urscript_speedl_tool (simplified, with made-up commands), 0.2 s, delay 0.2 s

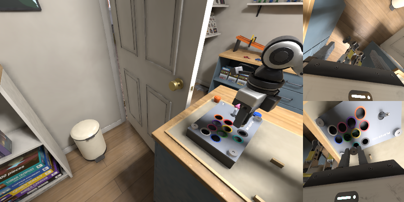R 279 287 283, 0 100 0, 88 0 48, 24. L -409 222 -10, 0 100 0, 42 0 91, 110. Base. Camera 417, 0 59 81, 100 0 0

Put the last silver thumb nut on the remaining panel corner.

right: speedl(in_tool([0.045, 0.118, 0.001, -0.02, -0.01, -1.90]), a=5)
right: rq_move(223)
left: speedl(in_tool([0.000, 0.000, 0.000, 0.00, 0.00, 0.00]), a=5)
left: rq_move(0)
set_base([0.000, 0.000, 0.00])
